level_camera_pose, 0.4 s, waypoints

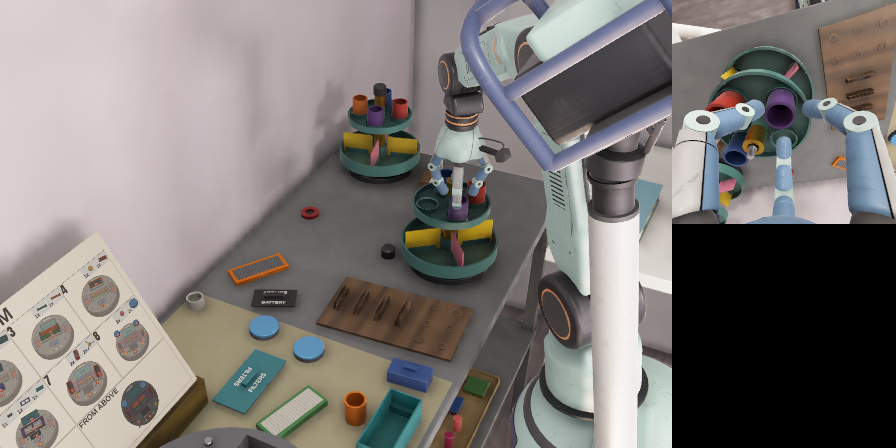R 206 821 1245, 2 100 0, -94 2 -33, 46, tips 0 -31 146, 27 15 147, -27 15 147. Base. Camera 1025, -2 58 81, 100 3 0
R552705561502600500406502467046t500500500i500500500m500500500 B500500500

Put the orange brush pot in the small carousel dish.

R538705545501600500407501463046i501500500m499500500
